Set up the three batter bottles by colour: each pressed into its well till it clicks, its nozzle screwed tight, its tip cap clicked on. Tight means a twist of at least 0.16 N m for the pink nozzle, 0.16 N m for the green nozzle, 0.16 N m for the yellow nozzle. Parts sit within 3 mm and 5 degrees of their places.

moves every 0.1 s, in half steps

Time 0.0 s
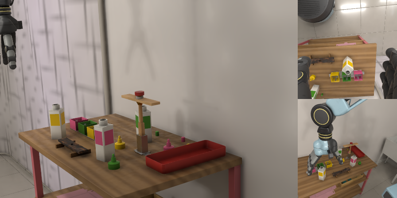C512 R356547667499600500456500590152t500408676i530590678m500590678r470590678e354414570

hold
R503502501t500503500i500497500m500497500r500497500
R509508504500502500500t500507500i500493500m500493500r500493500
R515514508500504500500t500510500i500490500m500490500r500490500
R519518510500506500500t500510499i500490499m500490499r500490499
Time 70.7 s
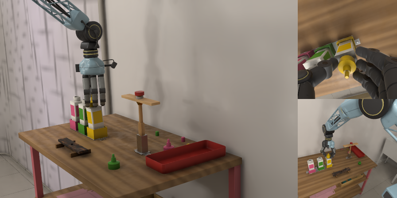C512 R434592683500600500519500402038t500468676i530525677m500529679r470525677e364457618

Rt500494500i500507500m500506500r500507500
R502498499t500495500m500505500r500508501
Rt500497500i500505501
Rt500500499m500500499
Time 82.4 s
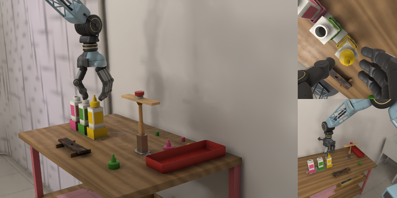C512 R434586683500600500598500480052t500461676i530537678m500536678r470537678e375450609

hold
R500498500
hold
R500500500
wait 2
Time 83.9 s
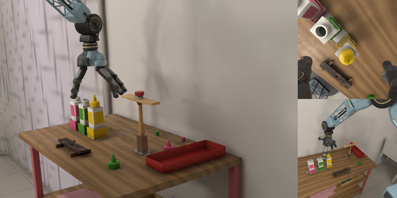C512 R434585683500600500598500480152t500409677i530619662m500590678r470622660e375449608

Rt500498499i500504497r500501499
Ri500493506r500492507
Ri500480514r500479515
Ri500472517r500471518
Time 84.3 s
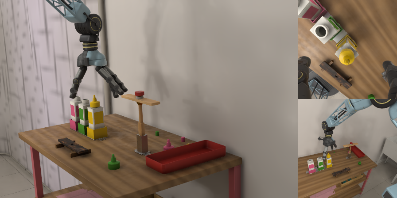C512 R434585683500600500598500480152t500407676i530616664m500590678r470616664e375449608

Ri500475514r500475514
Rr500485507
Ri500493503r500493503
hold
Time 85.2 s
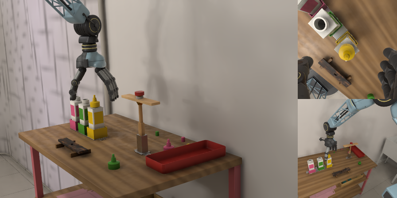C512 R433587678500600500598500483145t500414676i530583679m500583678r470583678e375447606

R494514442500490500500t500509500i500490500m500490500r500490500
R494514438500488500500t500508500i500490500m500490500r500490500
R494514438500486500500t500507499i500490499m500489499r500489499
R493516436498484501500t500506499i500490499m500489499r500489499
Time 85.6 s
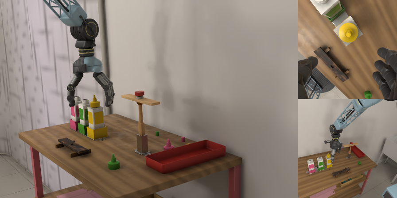C512 R432590665501600500600499491122t500424677i530570678m500570678r470570678e376442601

R495516435498484501500t500507500i500489500m500489500r500489500
R493516436500482500500t500507499i500489500m500489500r500489500
R494516438500482500500t500509499i500489500m500489500r500489500
R493516436498482501500t500509500i500489500m500488500r500489500
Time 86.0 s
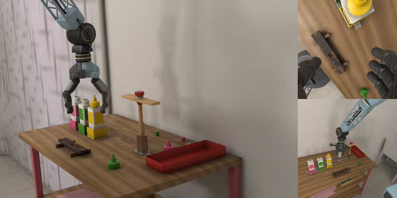C512 R431593652501600500600499504100t500432676i530557678m500556678r470557678e379437595

R494516438498482501500t500510500i500489500m500488500r500489500
R496514437500480500500t500510500i500488500m500488500r500488500
R499516435500480500500t500510500i500488500m500489500r500488500
R505518436498480501500t500510500i500495500m500495500r500495500
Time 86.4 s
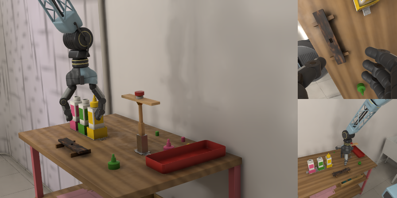C512 R430597638501600500598499518076t500443676i530544678m500542678r470543678e382434589

R514516441498480501500t500510500i500495500m500496500r500495500
R524516442500480500500t500511500
R531516443501480502500t500507500i500499500m500500501r500500501
R535516446501482502500t500509499i500494499m500494499r500494499
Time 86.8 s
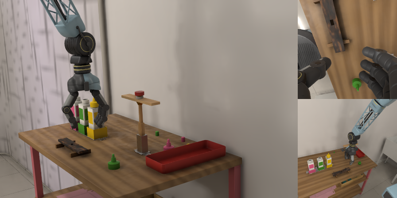C512 R434600626500600500594500533062t500454676i530540678m500539678r470539678e389433583

R536516447498482501500t500501500i500499500m500499500r500499500
R536516449500482500500t500503500
R538516448500482500500t500506499i500498500m500499500r500498500
R540516447500482500500t500518497i500491499m500492499r500492499
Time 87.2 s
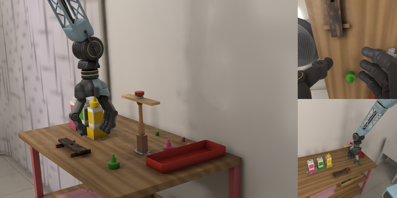C512 R442604615500600500589500545056t500458676i530538678m500537678r470537678e398434576

R538516448500484500500t500502500i500501500m500501500r500501500
R536516449500484500500t500497501
R536516447500486500500
R536516447500486500500
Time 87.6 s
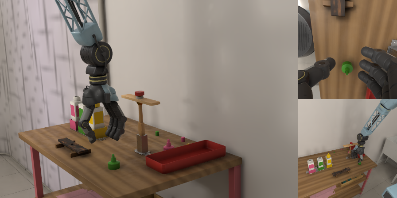C512 R450607605500600500583500555053t500461675i530538678m500537678r470537678e406436570

R535514450500488500500
R533514455500490500500
R526512464499494498500
R519508472499496498500
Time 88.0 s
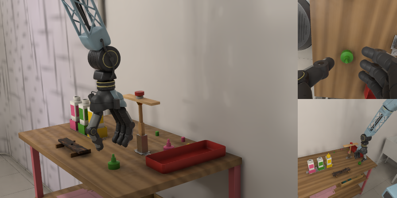C512 R457610595500600500579500561055t500460676i530538678m500538678r470538678e412438564

R509504484
hold
R500500500
hold
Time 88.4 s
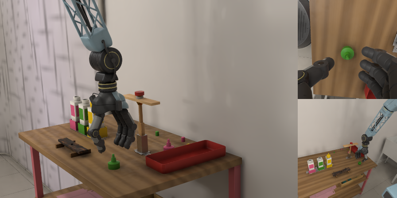C512 R458611593500600500578500562055t500460676i530538678m500538678r470538678e413439563

R500502500
R502514499
R502526499
R502536499
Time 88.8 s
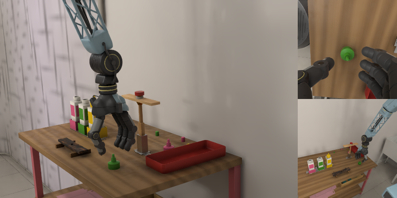C512 R458613593500600500579500562055t500460676i530538678m500538678r470538678e415440564

R502538499
R500540500
R500538500t500502500i500499500m500499500r500499500
R500532500t500501500m500499500
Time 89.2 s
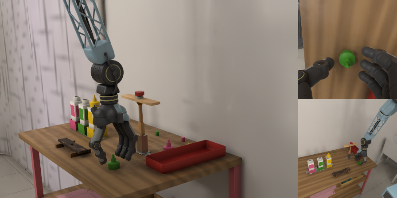C512 R458622593500600500579500562055t500460676i530538678m500538678r470538678e419446567

R500524500t500504500i500498500m500498500r500498500
R500518500t500502500i500498500r500498500
R500512500t500503500i500499500m500499500r500499500
R500506500t500501500i500499500r500499500
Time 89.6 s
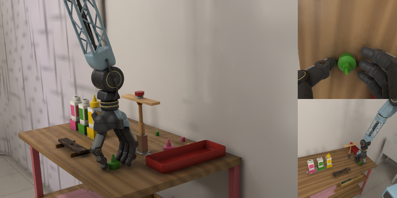C512 R459626593500600500579500562050t500462676i530536678m500536678r470536678e421449568

Rm500499500
hold
Rt500502500i500499500r500499500
Rt500505500i500495500m500496500r500495500
Rt500508500i500492500m500492500r500492500
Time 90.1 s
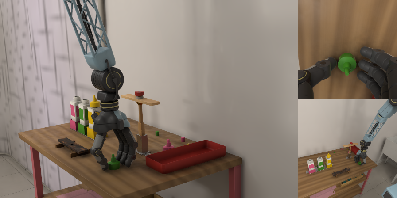C512 R458626593500600500579500562045t500465676i530534678m500534678r470533678e421450568

Rt500511500i500490500m500490500r500490500
Rt500512500i500489500m500489500r500489500
Rt500499500i500489500m500501500r500489500
Rt500501499i500502500m500498499r500502500
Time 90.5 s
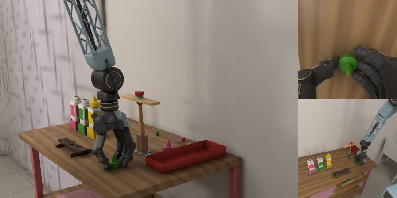C512 R458626593500600500579500562037t500470677i530521678m500530679r470521678e421450568

Rt500502499i500505500m500497499r500505500
R500500500t500507499i500502500m500493499r500502500
hold
Rt500506499
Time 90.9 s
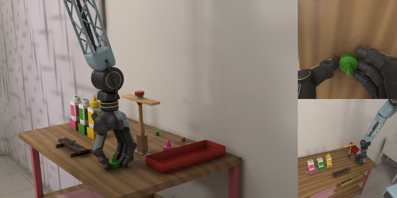C512 R458626593500600500579500562035t500472676i530524678m500530679r470524678e421450568

Rm500494499
hold
R500496500500498500500
R498474505500492500500
R495448516500484500500
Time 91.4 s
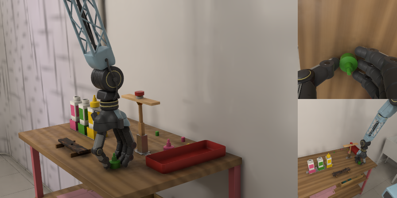C512 R458624593500600500577500564035t500472676i530524678m500531679r470523678e420448568

R483432545500462500500
R474432575498442501500
R469438596498424501500
R467442601498412501500
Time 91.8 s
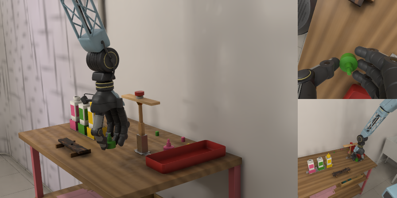C512 R454610607500600500547500588035t500472676i530524678m500531679r470523678e413440567

R468444598501406502500
R468446594501404502500
R470450588500404500500
R471454586500404500500
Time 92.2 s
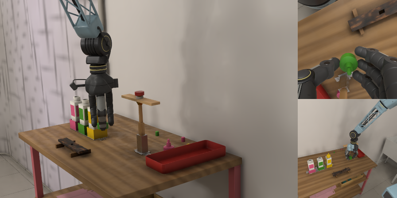C512 R447599627500600500479500598035t500472676i530524678m500531679r470523678e411438566

R471456583500404500500
R475456581499404503500
R474456579499404503500
R474456579501404502500
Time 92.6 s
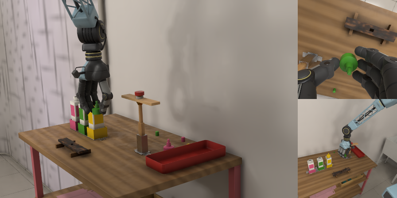C512 R441589644500600499421500561035t500472676i530524678m500531679r470523678e413440565

R472456580500404500500
R472456580500404500500
R472456580500402500500
R472456580501402502500
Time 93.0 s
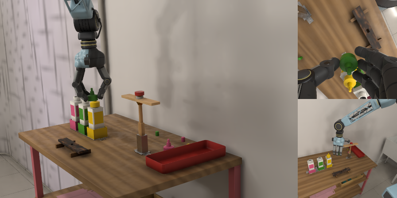C512 R435580661500600499400500495035t500472676i530524678m500531679r470523678e417445568

R471454586501404502500
R469458591500404500500
R465480600500404500500
R463506606500406500500
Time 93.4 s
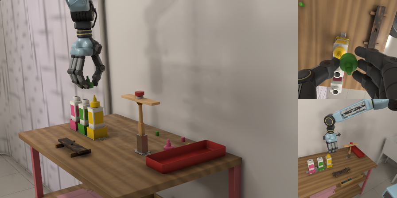C512 R429572680500600499427500431035t500472676i530524678m500531679r470523678e421454575

R464534607500414500500
R466550599502424499500
R476558569502442499500
R487558539502460499500
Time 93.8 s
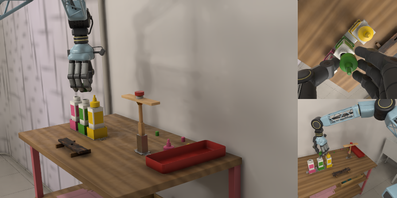C512 R422581699500600499474499403035t500472676i530524678m500531679r470523678e421471591

R494538514502480499500
hold
hold
hold
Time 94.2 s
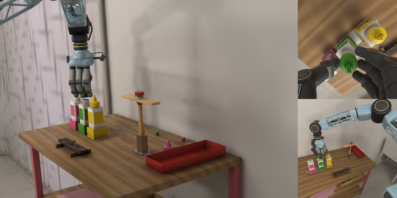C512 R421585701500600499483500401035t500472676i530524678m500531679r470523678e422475593

R502502499
R502504499
R502508499
R502510499
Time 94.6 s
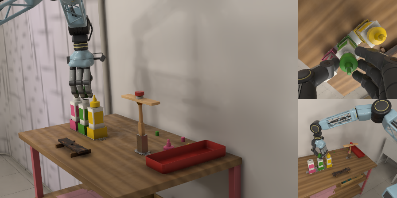C512 R422586701500600500483500401035t500472676i530524678m500531679r470523678e422475593

R500510500
R500508500
hold
R500504500
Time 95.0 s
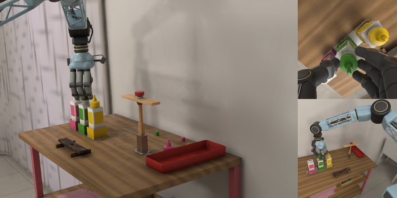C512 R422588701500600500483500402035t500472676i530524678m500531679r470523678e422476594

hold
R500504500
hold
R500504500
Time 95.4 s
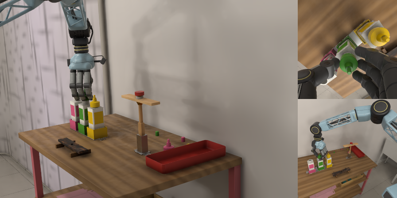C512 R422589701500600500483500402035t500472676i530524678m500531679r470523678e422477594

hold
R499504498
R499506498
R500506500
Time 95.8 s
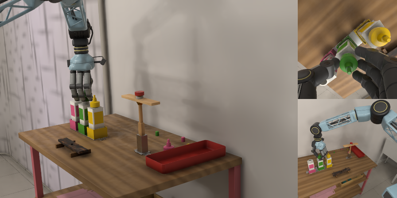C512 R422590701500600500483500402035t500472676i530524678m500531679r470523678e422477594

R500506500
R500506500
R499504498
hold
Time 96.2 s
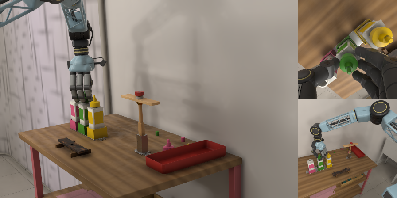C512 R421591702500600500483500402035t500472676i530524678m500530679r470523678e422478595

Rt500504499m500492498
hold
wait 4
R502498499501512502500
R502498499503530501500t500504499i500501500m500494499r500501500
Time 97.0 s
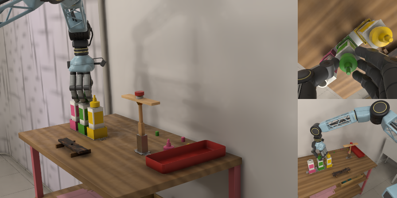C512 R421591702500600500480500402035t500472676i530524678m500530679r470523678e422477595

R502500499502556499500t500503499
R501498497500578500500
R502498499500588500500m500495499
R502500499502590499500
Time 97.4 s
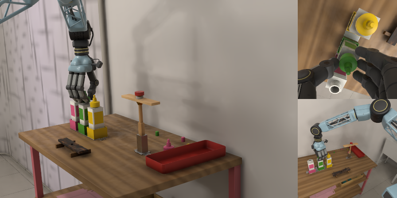C512 R422591701500600500435500424035t500471677i530524678m500530679r470524678e418474596

R501498497502592499500
R501498497500592500500
R501500497500594500500
R501498497500594500500
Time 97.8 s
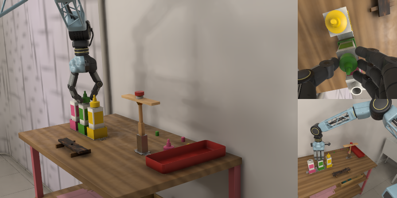C512 R422591701500600500402500481035t500471676i530524678m500530679r470524678e412469598

R501498497502594499500t500503499e474482511
R501498497502594499500i500501500
R501498497500594500500
R499498498500594500500
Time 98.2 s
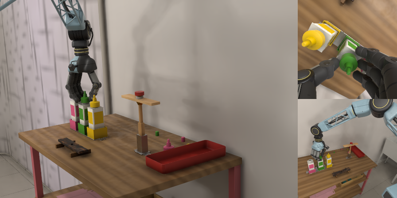C512 R422591701500600500412500548036t500471676i530525678m500531679r470524678e406465601

R499500498500596500500
R499498498500596500500
R499498498500598500500
R499500498499598498500
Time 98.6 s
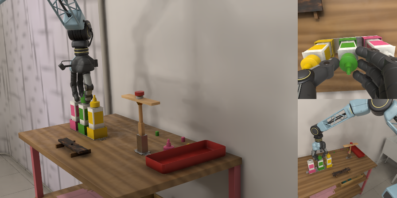C512 R421591701500600500464500593036t500471676i530525678m500531679r470524678e399462604

R499498498501598497500
R500498500502598499500
R500498500500598500500
R500498500500598500500
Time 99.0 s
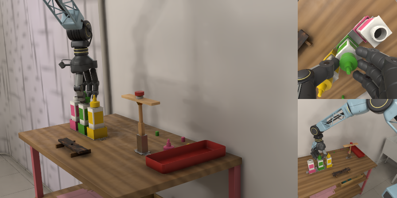C512 R421591700500600500534500594036t500471676i530525678m500531679r470524678e391460608

R498500501500598500500
R497498499502598499500
R498498501502598499500
R498498501500598500500
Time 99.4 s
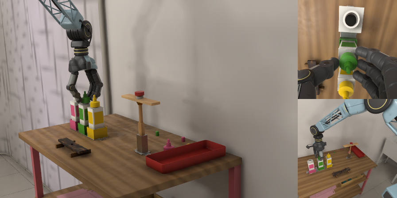C512 R421592701500600500587500549036t500471676i530525678m500530679r470524678e383459611

R501498502500598500500
R501498502500598500500
R500498500501598497500
R500500500501598497500
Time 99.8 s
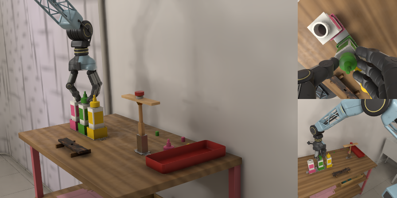C512 R421592701499600500598501480036t500471676i530525678m500530679r470524678e376459615

R500500500500598500500
R503500501500598500500
R503500501500598500500
R502498499501598497500
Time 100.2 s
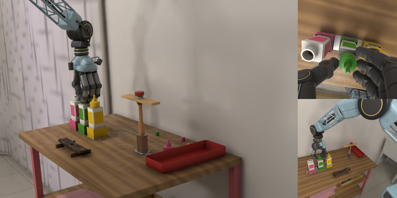C512 R421592701499600500560500420035t500470676i530525678m500529679r470524678e368461619

R502498499500598500500
R502498499500598500500
R502500499500598500500
R502500499499598498500
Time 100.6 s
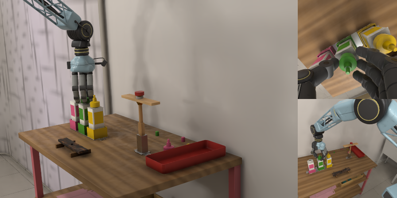C512 R421592701499600501493500400036t500470676i530525678m500529679r470524678e361463622

R502500499499598498500
R502500499500584500500
R501500497500558500500e462520518
R501500497500532500500e453528523
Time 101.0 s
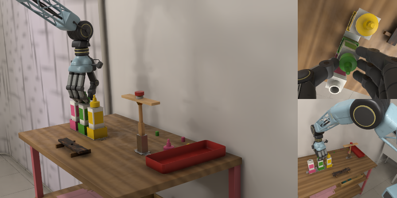C512 R422592701500600501439500421035t500471676i530525678m500530679r470524678e354467626

R498498501499512498500
hold
R502498499500500500500
hold
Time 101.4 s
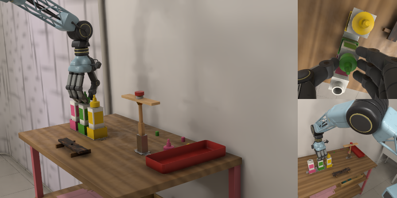C512 R422592701500600500434500425036t500471676i530525678m500530679r470524678e350469628

R499500498t500502500m500497499
Rt500501500m500499500
Rt500499500i500501500m500501500r500501500
hold
R499500498t500499500i500502500m500502500r500502500
Rt500498500i500502500r500502500
Rt500495500i500505500m500505500r500505500
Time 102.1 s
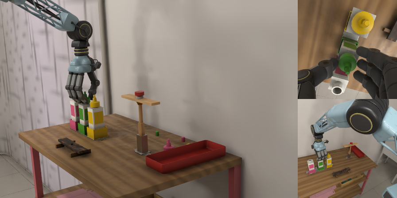C512 R422592701500600500434500425039t500469677i530527678m500532679r470526678e350469627

Rt500493499i500507500m500505499r500508500
Rt500495499m500502499
Rt500498499
hold
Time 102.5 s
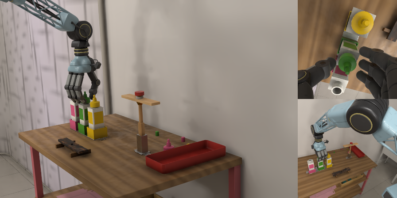C512 R422592701500600500434500425048t500464676i530534678m500535678r470534678e350469627

Rm500499500
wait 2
R499498498
hold
R499496498500494500500
R500494500500482500500
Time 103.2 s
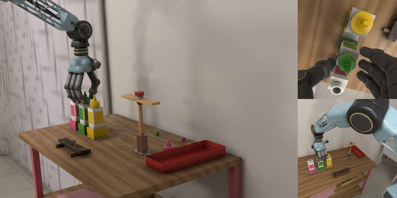C512 R421592701500600500435500424047t500464676i530534678m500534678r470534678e350468627

R501492502500460500500
R501494502500434500500
R502498499500414500500
R501500497500406500500
